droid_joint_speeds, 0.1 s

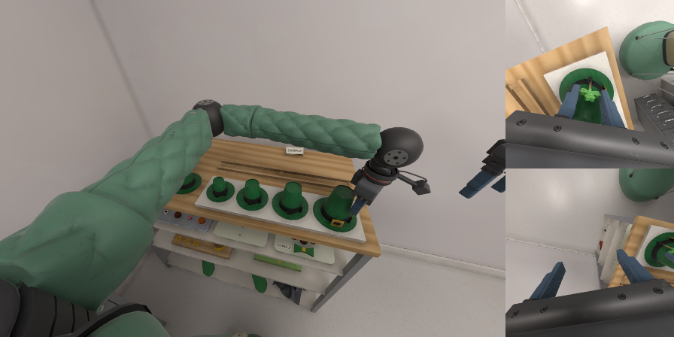R joints 94 82 -78 127 -80 103 -159, 551 -455 216, 0 0 -100, -42 91 0, 89. L joints 89 9 -87 114 89 -92 162, 525 -210 106, 2 -1 -100, -83 56 -2, 35. Torso joints 587. Base. Head 14 39. Camera 144 15 516, 74 19 -64, 25 -97 -1

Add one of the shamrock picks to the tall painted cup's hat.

[-0.09, -0.01, 0.13, -0.01, 0.01, 0.04, 0.01, 0.19, -0.06, 0.01, -0.04, 0.01, -0.07, 0.02, -0.01, 0.71, -0.013, 0.000, 0.000, 0.00, 0.00, 0.00]
